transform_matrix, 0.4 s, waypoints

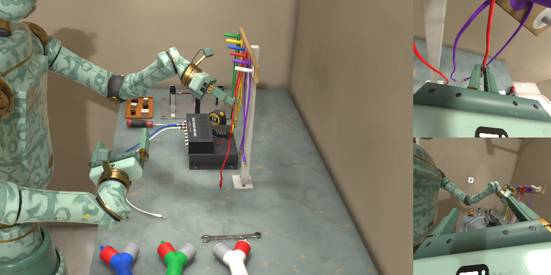R 389 -257 1136, 7 96 26, 91 -17 39, 110. L 675 26 1116, 83 -38 -41, -26 -91 32, 10. Base. Camera 506 -1424 1759, 6 88 -46, 100 -5 3
right matrix: -0.415 0.907 0.068 0.389 -0.208 -0.167 0.964 -0.257 0.886 0.386 0.258 1.136; gripper: 0.110
left matrix: 0.492 -0.258 0.832 0.675 0.160 -0.912 -0.377 0.026 0.856 0.319 -0.407 1.116; gripper: 0.010
base: 0.000 0.000 0.000

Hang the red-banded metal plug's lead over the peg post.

left matrix: 0.472 -0.306 0.827 0.673 0.194 -0.879 -0.436 0.012 0.860 0.366 -0.355 1.014; gripper: 0.000
